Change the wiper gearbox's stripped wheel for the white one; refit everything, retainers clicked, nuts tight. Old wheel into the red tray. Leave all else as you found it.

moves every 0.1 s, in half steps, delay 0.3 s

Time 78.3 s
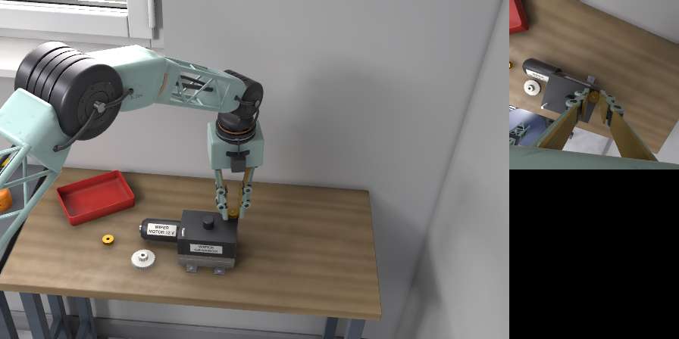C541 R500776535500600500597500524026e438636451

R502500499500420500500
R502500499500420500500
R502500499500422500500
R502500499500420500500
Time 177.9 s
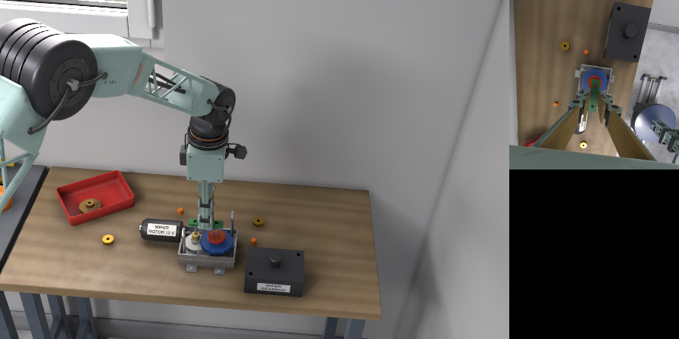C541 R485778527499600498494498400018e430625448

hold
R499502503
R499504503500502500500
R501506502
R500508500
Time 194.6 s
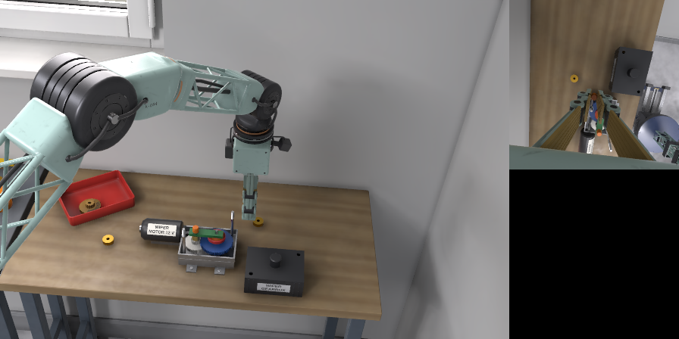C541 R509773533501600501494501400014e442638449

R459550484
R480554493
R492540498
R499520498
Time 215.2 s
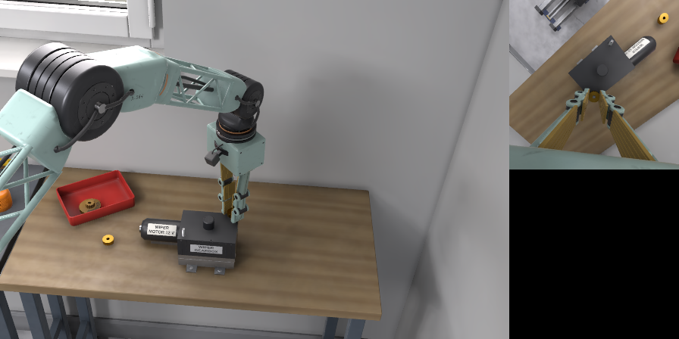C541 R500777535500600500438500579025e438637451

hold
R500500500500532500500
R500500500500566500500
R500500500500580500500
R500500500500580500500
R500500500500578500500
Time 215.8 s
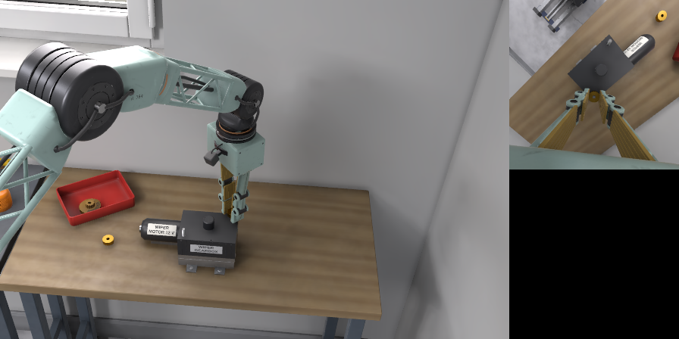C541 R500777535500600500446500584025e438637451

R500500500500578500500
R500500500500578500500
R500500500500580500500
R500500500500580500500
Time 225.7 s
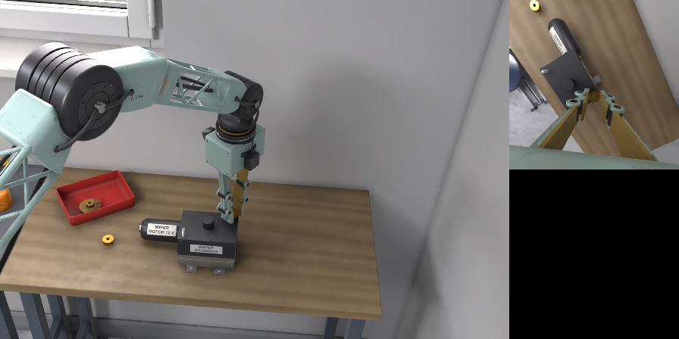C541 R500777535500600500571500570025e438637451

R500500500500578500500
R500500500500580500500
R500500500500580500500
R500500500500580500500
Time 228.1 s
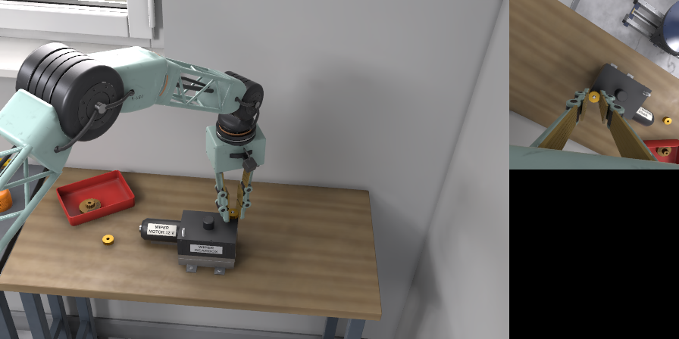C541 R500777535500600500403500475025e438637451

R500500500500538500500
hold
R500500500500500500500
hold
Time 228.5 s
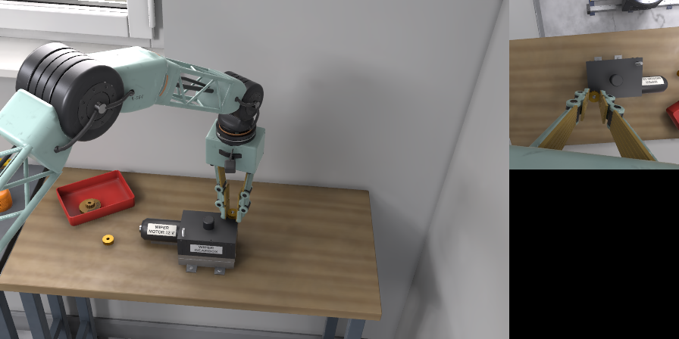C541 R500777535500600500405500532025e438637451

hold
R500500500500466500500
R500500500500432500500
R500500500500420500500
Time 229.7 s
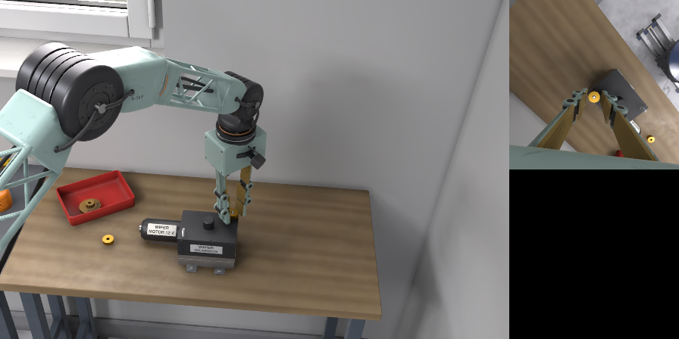C541 R500777535500600500425500434036e438637451

R500500500500422500500
R500500500500422500500
R500500500500422500500
R500500500500420500500
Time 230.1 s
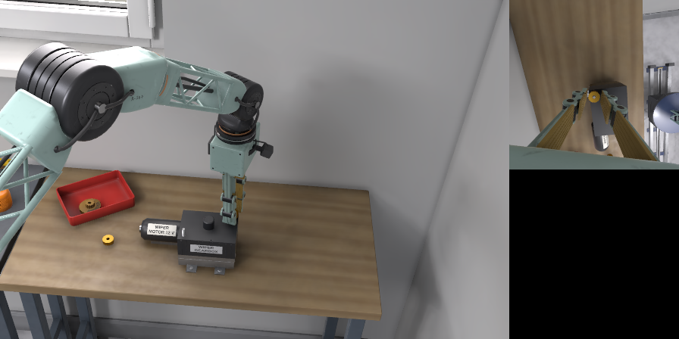C541 R500777535500600500476500403036e438637451

R500500500500420500500
R500500500500420500500
R500500500500422500500
R500500500500422500500
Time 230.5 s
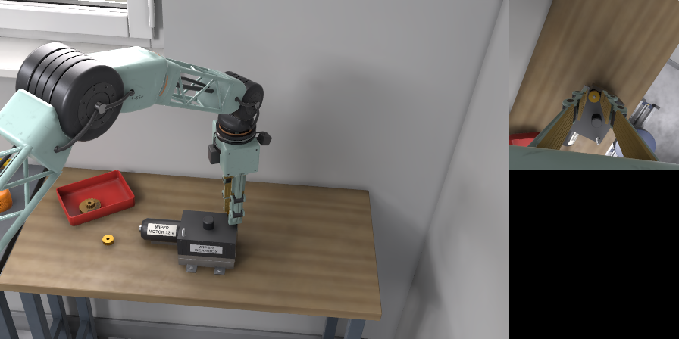C541 R500777535500600500536500407036e438637451

R500500500500422500500
R500500500500420500500
R500500500500420500500
R500500500500422500500
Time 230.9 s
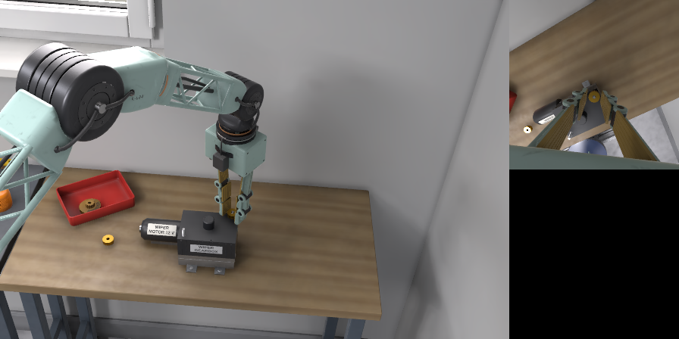C541 R500777535500600500578500437036e438637451

R500500500500422500500
R500500500500420500500
R500500500500420500500
R500500500500420500500
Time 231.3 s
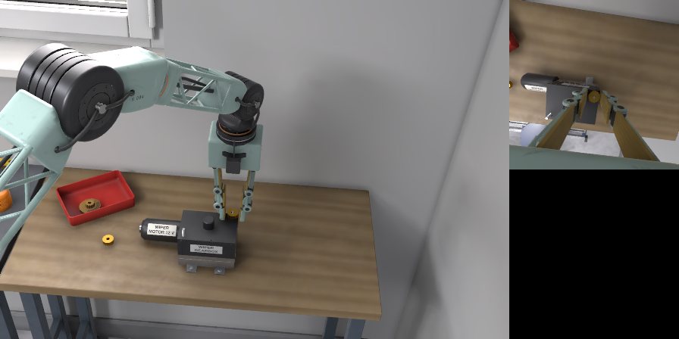C541 R500777535500600500600500501036e438637451

R501500502500422500500
R501500502502422499500
R500500500502420499500
R499498498500420500500
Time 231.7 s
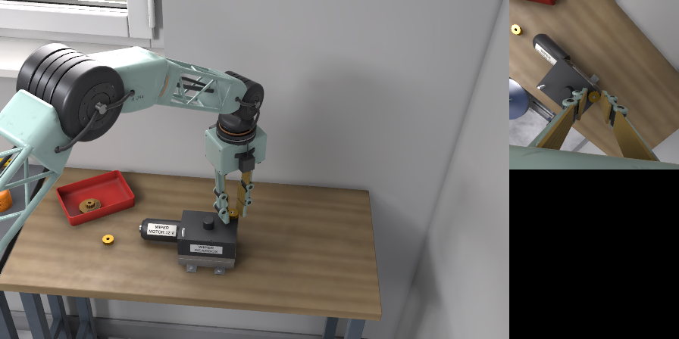C541 R500777535500600500581500558036e438637451

R500500500500422500500
R500502500500422500500
R500500500500420500500
R500500500500420500500
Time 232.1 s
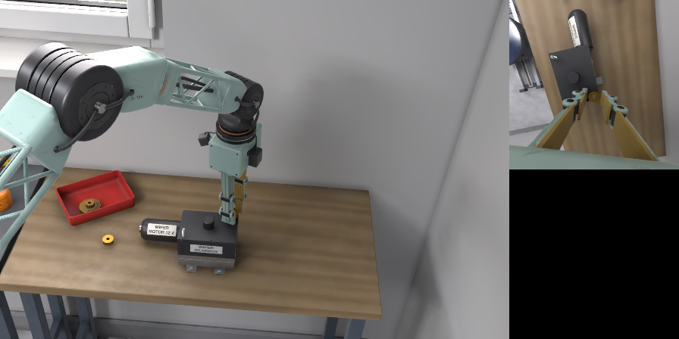C541 R500777535500600500533500594036e438637451

R500500500500422500500
R500500500500422500500
R500500500500430500464
R500500500500460500500
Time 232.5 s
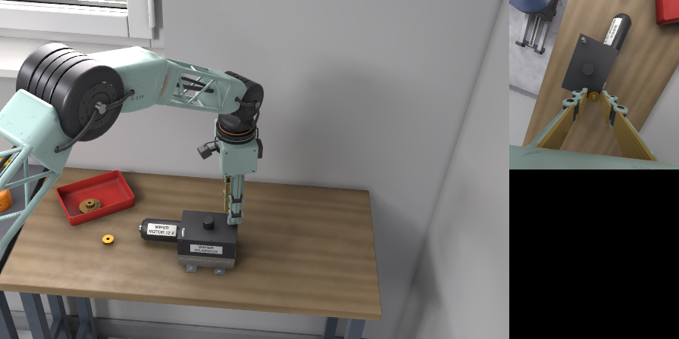C541 R500777535500600500473500596036e438637451

R500500500500488500500
R500500500500498500500
hold
hold
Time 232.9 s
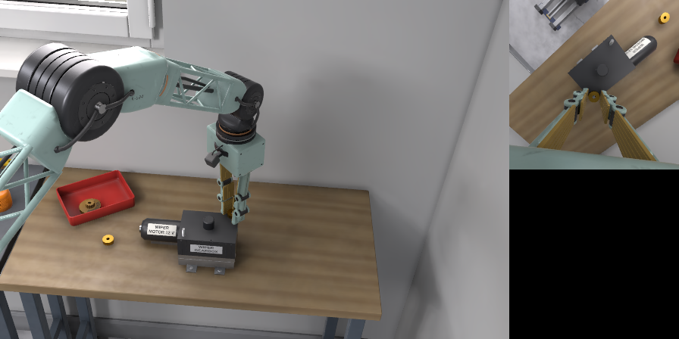C541 R500777535500600500437500578027e438637451

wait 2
R500500500500534500500
R500500500500568500500
R500500500500580500500
R500500500500580500500
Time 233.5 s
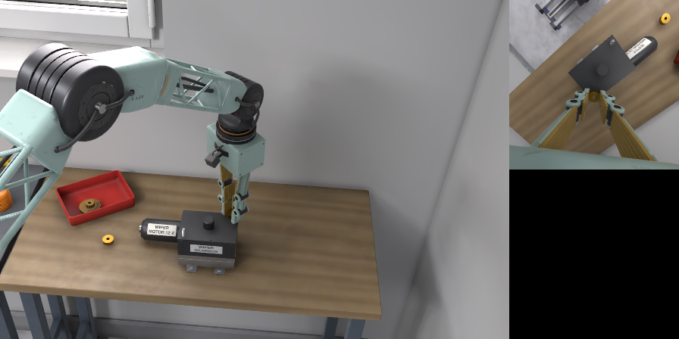C541 R500777535500600500437500578025e438637451

R500500500500580500500
R500500500500578500500
R500500500500580500500
R500500500500580500500
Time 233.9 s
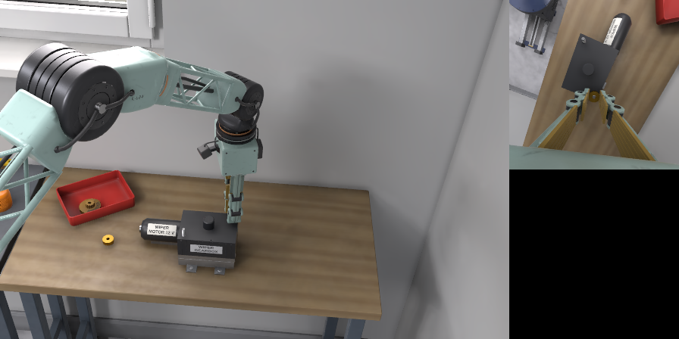C541 R500777535500600500481500598025e438637451

R500500500500578500500
R500500500500580500500
R500500500500580500500
R500500500500580500500
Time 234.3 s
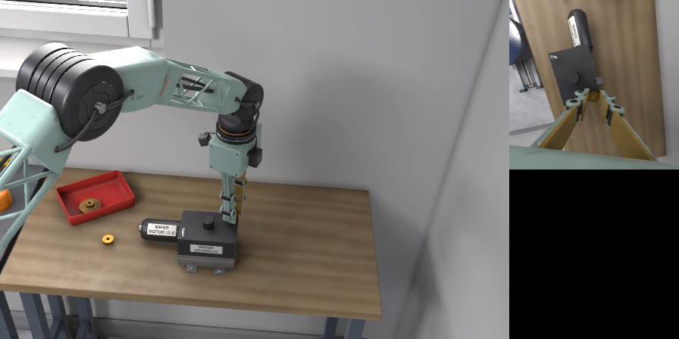C541 R500777535500600500547500588025e438637451

R500500500500580500500
R501500502500578500500
R501500502500578500500
R501500502500580500500
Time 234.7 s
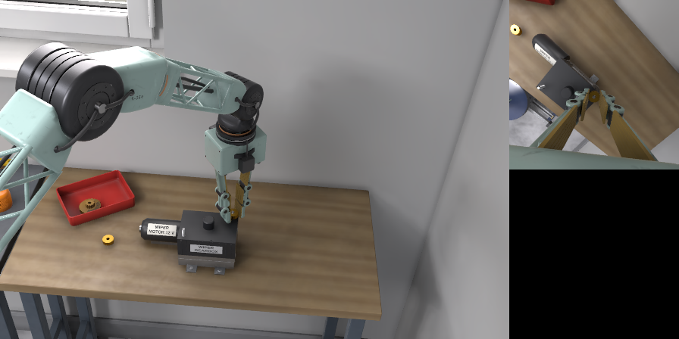C541 R500777535500600500589500545025e438637451

R501500502500580500500
R501500502500578500500
R501500502500578500500
R501500502500580500500
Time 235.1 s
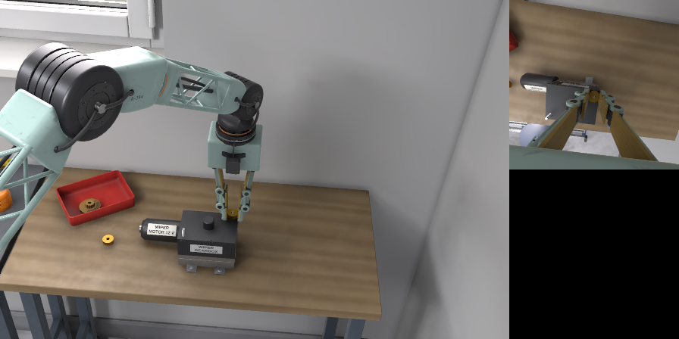C541 R500777535500600500599500486025e438637451

R501500502500580500500
R501500502500580500500
R501500502500580500500
R500500500500580500500
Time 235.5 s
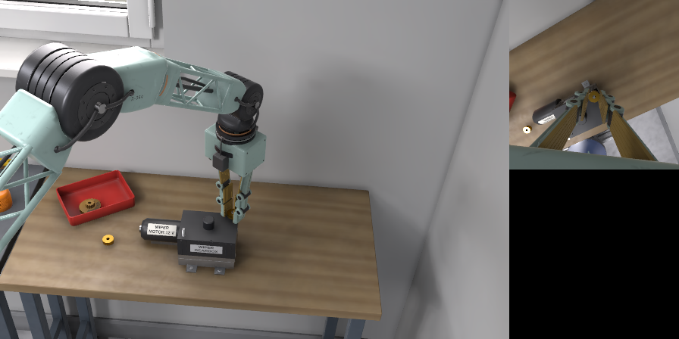C541 R500777535500600500573500432025e438637451

R500500500500578500500
R500500500500578500500
R500500500500578500500
R500500500500580500500
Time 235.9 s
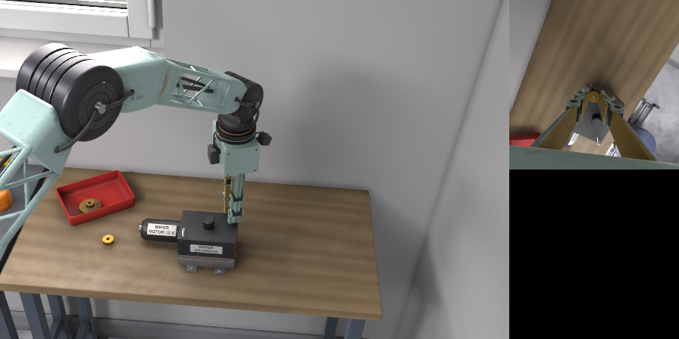C541 R500777535500600500528500404025e438637451

R500500500500580500500
R500500500500578500500
R500500500500580500500
R500500500500580500500
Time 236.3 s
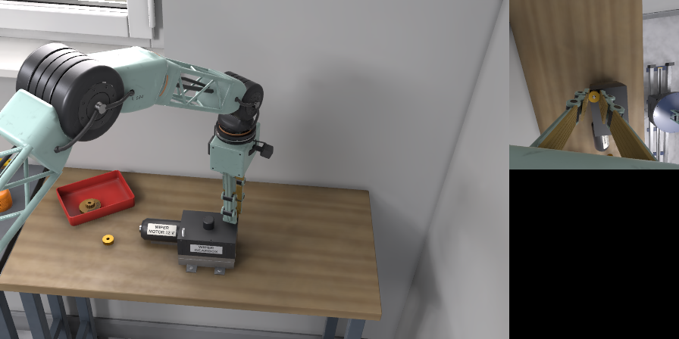C541 R500777535500600500461500408025e438637451

R500500500500578500500
R500500500500578500500
R500500500500580500500
R500500500500580500500
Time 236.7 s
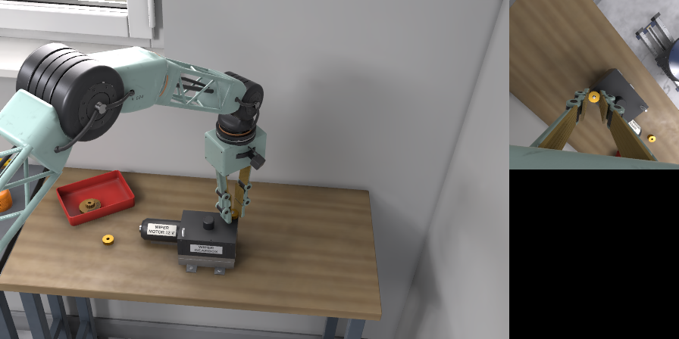C541 R500778535500600500415500447025e438637451

R500500500500580500500
R500500500500570500510
R500500500500538500500
R500500500500510500500
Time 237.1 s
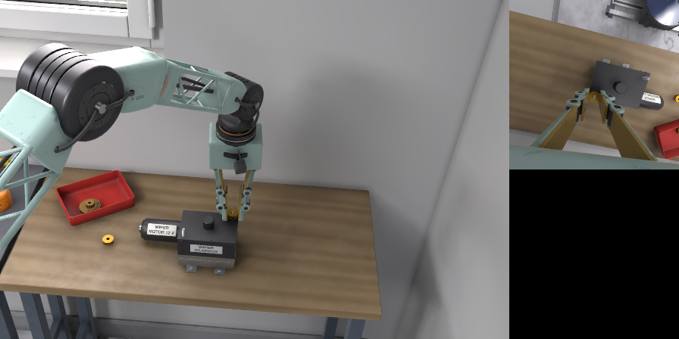C541 R500778535500600500400500505025e438637451

hold
hold
hold
R500500500500466500500
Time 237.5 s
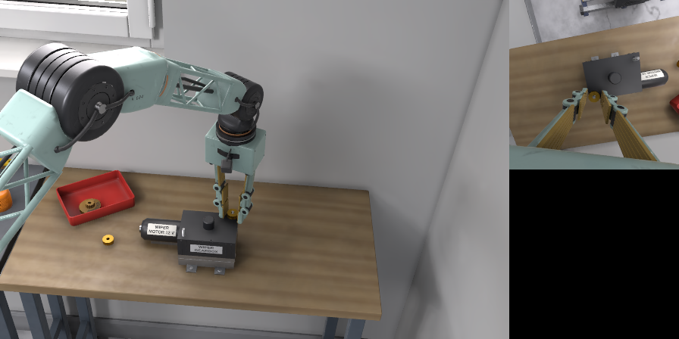C541 R500778535500600500407500537036e438637451

R500500500500432500500
R500500500500420500500
R500500500500422500500
R500500500500422500500
R500500500500420500500
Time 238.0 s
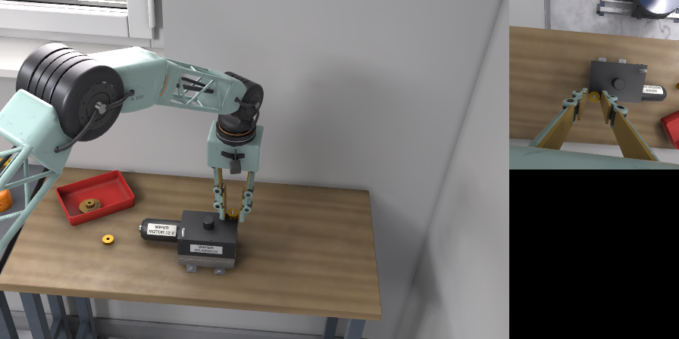C541 R500778535500600500400500505036e438637451

R500500500500420500500
R500500500500420500500
R500500500500422500500
R500500500500422500500
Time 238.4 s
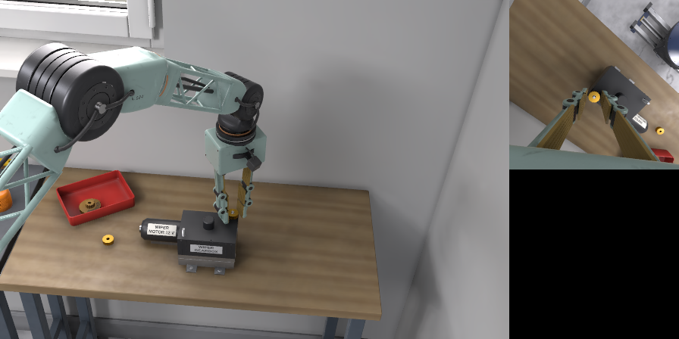C541 R500778535500600500415500447036e438637451

R500500500500420500500
R500500500500420500500
R500500500500422500500
R500500500500422500500
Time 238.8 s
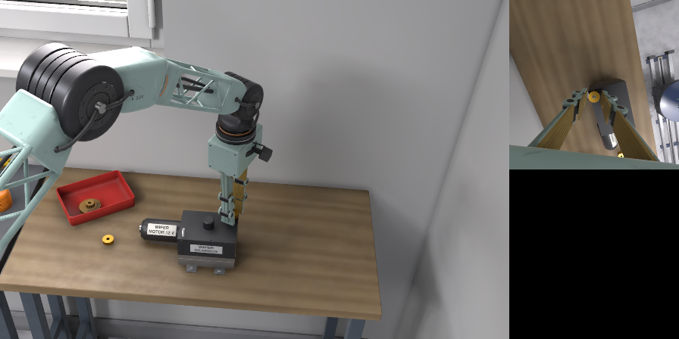C541 R500778535500600500461500408036e438637451

R500500500500422500500
R500500500500420500500
R500500500500420500500
R500500500500420500500
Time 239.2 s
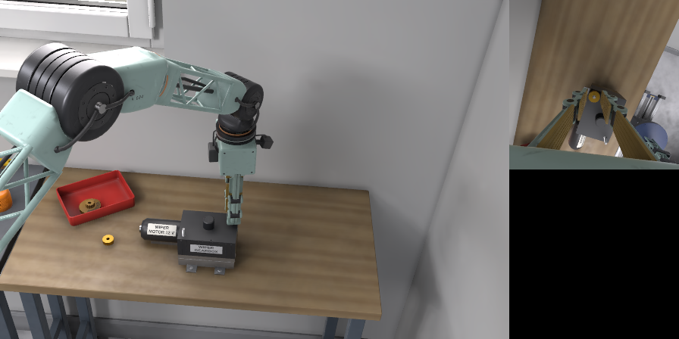C541 R500778535500600500521500402036e438637451

R500500500500422500500
R500500500500422500500
R500500500500420500500
R500500500500422500500
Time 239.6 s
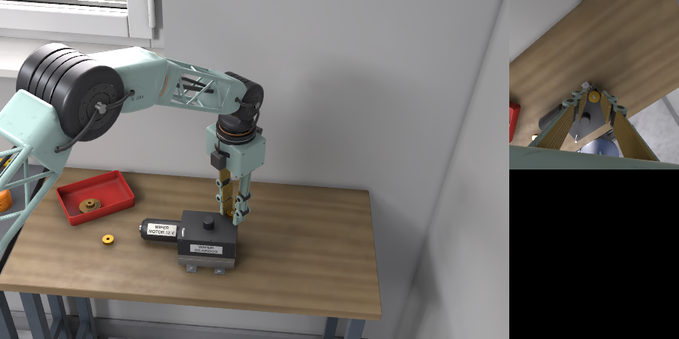C541 R500778535500600500573500432036e438637451

R500500500500422500500
R500500500500420500500
R500500500500420500500
R500500500500422500500
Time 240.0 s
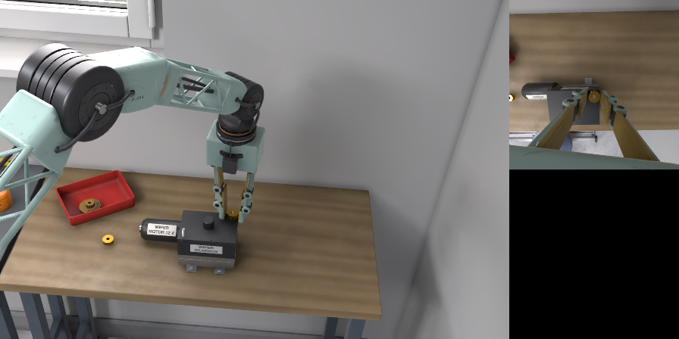C541 R500778535500600500599500485036e438637451

R500500500500422500500
R500500500500420500500
R500500500502420499500
R500500500502422499500
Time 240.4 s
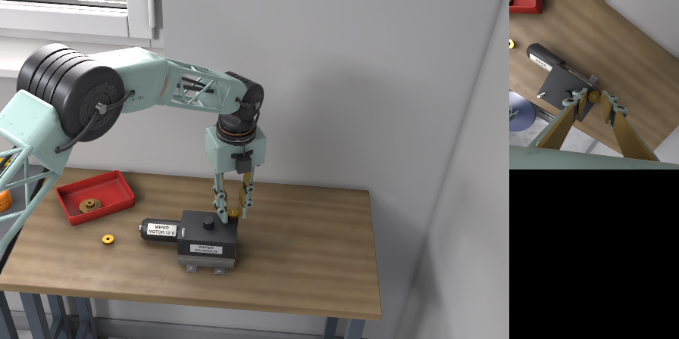C541 R500778535500600500589500545036e438637451

R500500500500422500500
R500500500500420500500
R500500500500420500500
R500498500500422500500
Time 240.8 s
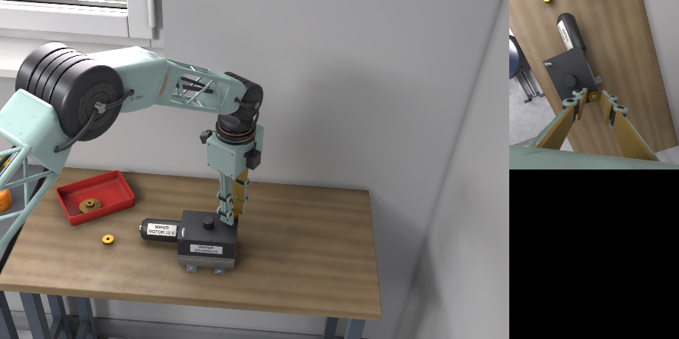C541 R500777535500600500548500588036e438637451

R501502502500422500500
R500502500500420500500
R500500500500420500500
R500500500500432500464
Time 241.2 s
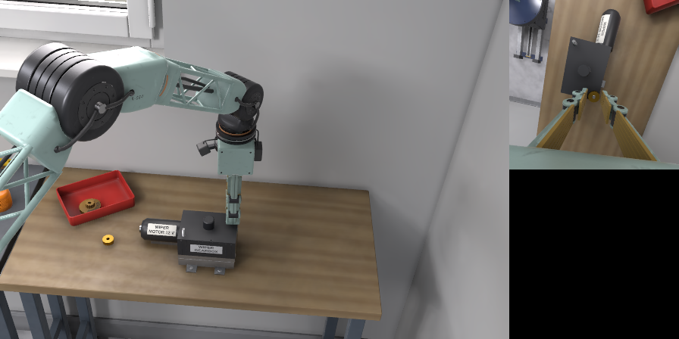C541 R500778535500600500489500599036e438637451

R500500500500460500500
hold
hold
hold
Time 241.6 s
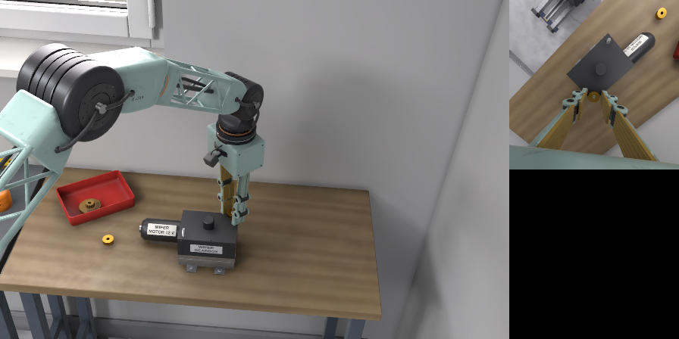C541 R500778535500600500442500581036e438637451

hold
hold
hold
R500500500500534500500
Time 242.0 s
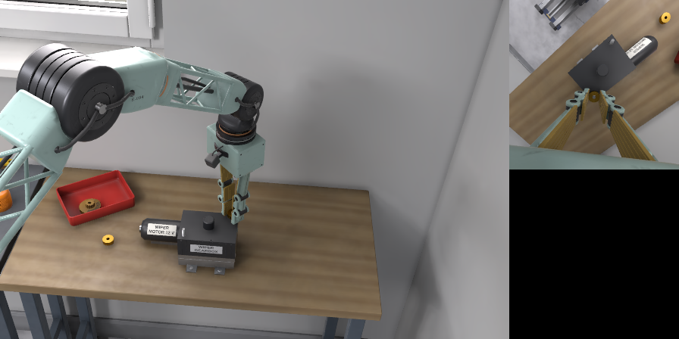C541 R500778535500600500437500578026e438637451

R500500500500568500500
R500500500500580500500
R500500500500578500500
R500500500500578500500
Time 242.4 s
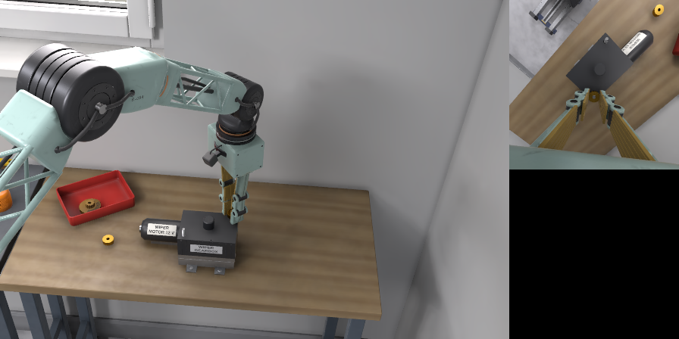C541 R500778535500600500452500588025e438637451

R500500500500580500500
R500500500500580500500
R500500500500580500500
R500500500500580500500
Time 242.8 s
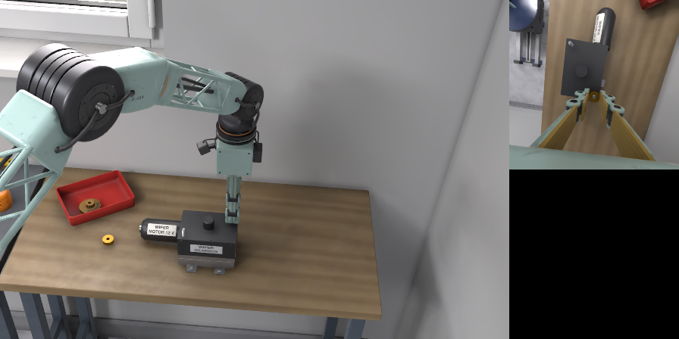C541 R501778535500600500503500600025e438637451

R500500500500580500500
R500500500500578500500
R500500500500580500500
R500500500500580500500
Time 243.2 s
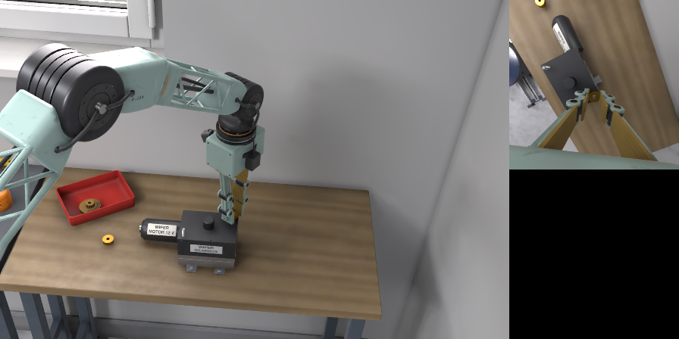C541 R500778535500600500566500575025e438637451

R501500502500578500500
R501500502500578500500
R501500502500580500500
R501500502500580500500
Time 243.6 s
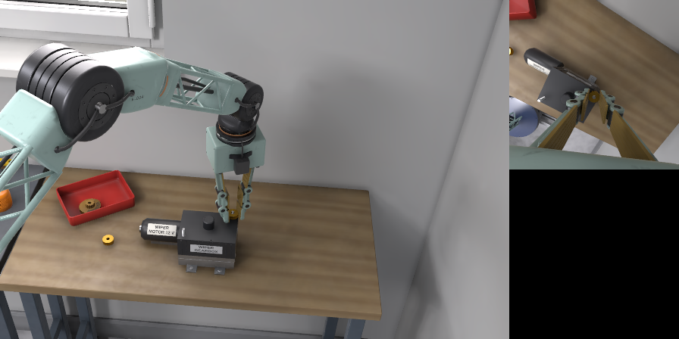C541 R500778535500600500595500531025e438637451

R501500502500580500500
R501500502500580500500
R501500502500580500500
R501500502500578500500
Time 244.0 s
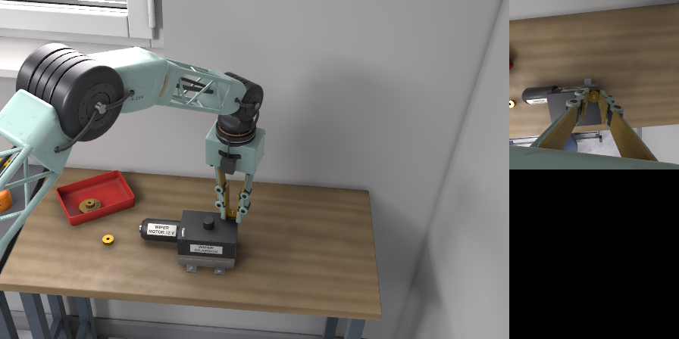C541 R500778535500600500593500464025e438637451

R501500502500578500500
R501500502500580500500
R501500502500580500500
R501500502500578500500
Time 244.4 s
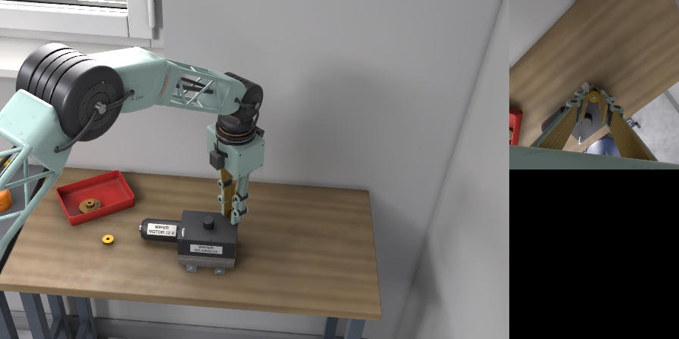C541 R500778535500600500556500417025e438637451

R501500502500578500500
R500500500500580500500
R500500500500580500500
R500500500500580500500
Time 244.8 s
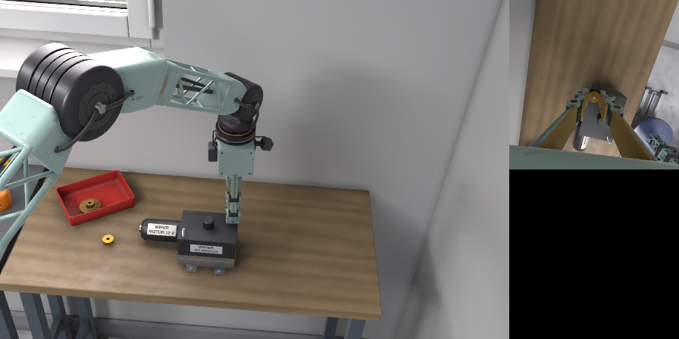C541 R500778535500600500498500400025e438637451

R500500500500580500500
R500500500500578500500
R500500500500578500500
R500500500500580500500
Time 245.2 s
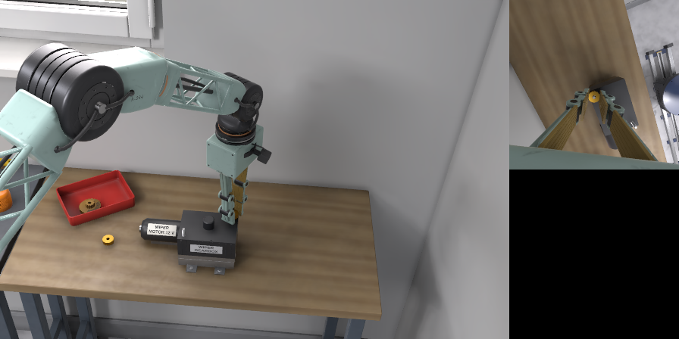C541 R500778535500600500441500420025e438637451

R500500500500580500500
R500500500500580500500
R500500500500580500500
R500500500500578500500
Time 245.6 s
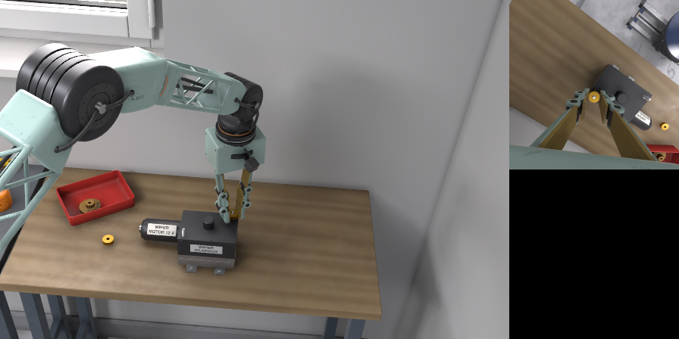C541 R500778535500600500405500468025e438637451

R500500500500568500510
R500500500500540500500
hold
hold
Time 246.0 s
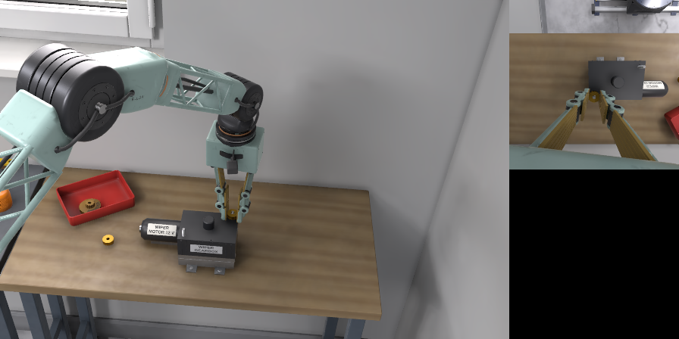C541 R500778535500600500404500527025e438637451

hold
hold
hold
hold
R500500500500466500500
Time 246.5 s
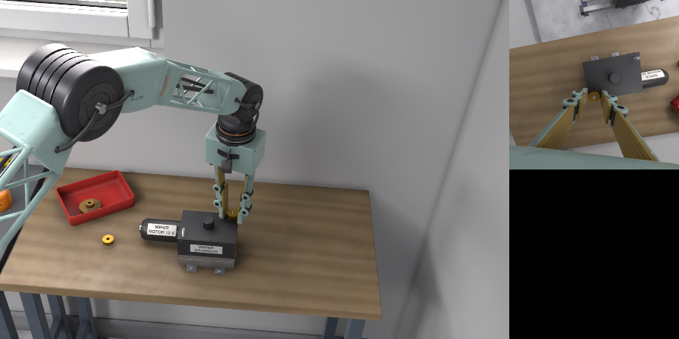C541 R500778535500600500407500537036e438637451

R500500500500430500500
R500500500500418500500
R500500500500418500500
R500500500500418500500
R500500500500418500500
